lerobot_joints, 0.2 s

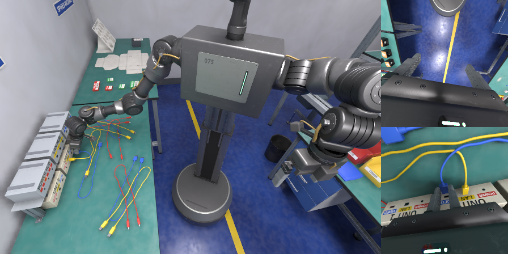R joints 5 30 43 65 -37 -66 47, 380 -722 38, 18 -27 -94, 83 55 0, 19. L joints 133 44 -118 133 -73 24 -157, 401 293 452, 0 0 -100, -48 88 0, 110. Torso joints 927. Camera 735 75 883, -67 -21 -71, -35 93 5
{"right_j1.pos": 5.3, "right_j2.pos": 29.9, "right_j3.pos": 43.5, "right_j4.pos": 64.7, "right_j5.pos": -36.5, "right_j6.pos": -66.1, "right_j7.pos": 47.2, "right_grip.pos": 17, "left_j1.pos": 133.1, "left_j2.pos": 44.4, "left_j3.pos": -117.7, "left_j4.pos": 132.7, "left_j5.pos": -72.7, "left_j6.pos": 24.5, "left_j7.pos": -156.7, "left_grip.pos": 100, "t1.pos": 927.3}

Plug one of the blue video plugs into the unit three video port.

{"right_j1.pos": 5.9, "right_j2.pos": 30.7, "right_j3.pos": 43.1, "right_j4.pos": 63.2, "right_j5.pos": -36.2, "right_j6.pos": -65.7, "right_j7.pos": 46.8, "right_grip.pos": 0, "left_j1.pos": 133.1, "left_j2.pos": 44.3, "left_j3.pos": -117.7, "left_j4.pos": 132.6, "left_j5.pos": -72.7, "left_j6.pos": 24.5, "left_j7.pos": -156.7, "left_grip.pos": 100, "t1.pos": 927.3}
